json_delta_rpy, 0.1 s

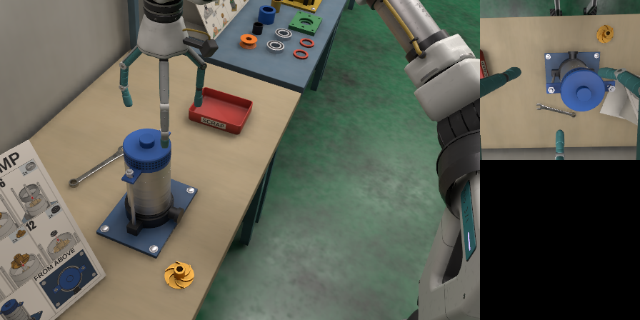R 587 -153 1031, 0 0 -100, 58 82 0, 136, tips 0 -75 200, 64 37 199, -65 37 200. Base. Camera 328 430 1573, 12 -69 -71, -95 -29 12

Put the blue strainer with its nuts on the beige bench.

{"arm": {"position": {"x": 1.7, "y": 7.5, "z": 0.5}, "rotation": {"roll": 0.0, "pitch": 0.1, "yaw": 0.2}, "grip": 0.67, "thumb": {"thumb_x": 0.0, "thumb_y": 2.8, "thumb_z": 0.3}, "index": {"index_x": -2.0, "index_y": -2.0, "index_z": 0.2}, "middle": {"middle_x": 3.1, "middle_y": -1.8, "middle_z": 0.2}}}
